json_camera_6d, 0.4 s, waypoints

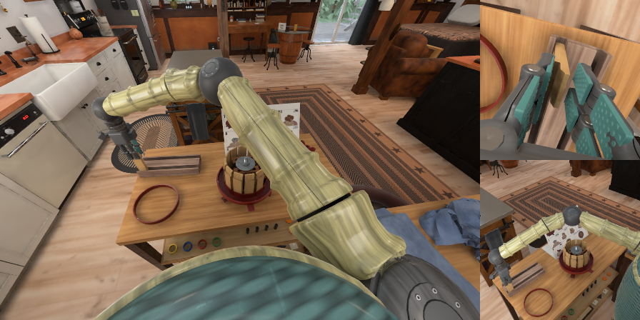R -495 -30 796, -1 69 73, -8 -72 69, 24. Base. Camera 705, 0 -69 -72
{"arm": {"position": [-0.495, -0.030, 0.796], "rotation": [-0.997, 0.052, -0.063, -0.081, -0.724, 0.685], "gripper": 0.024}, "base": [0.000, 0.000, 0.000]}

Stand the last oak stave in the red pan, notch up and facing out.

{"arm": {"position": [-0.495, -0.033, 0.793], "rotation": [-0.997, 0.053, -0.063, -0.081, -0.724, 0.685], "gripper": 0.000}, "base": [0.000, 0.000, 0.000]}
